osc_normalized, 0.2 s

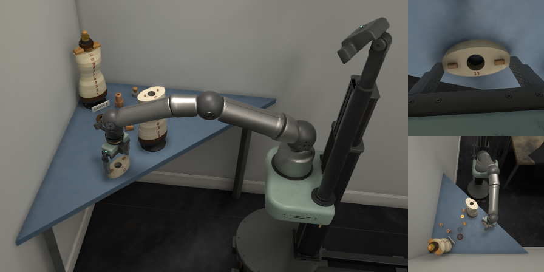R 730 60 40, 0 0 -100, -42 -91 0, 109. Base. Camera 352 1249 1364, 3 -72 -69, -99 -9 6

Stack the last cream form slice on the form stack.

[-0.003, -0.005, -0.046, 0.000, 0.000, 0.000, -0.98, 0.000, 0.000, 0.000]
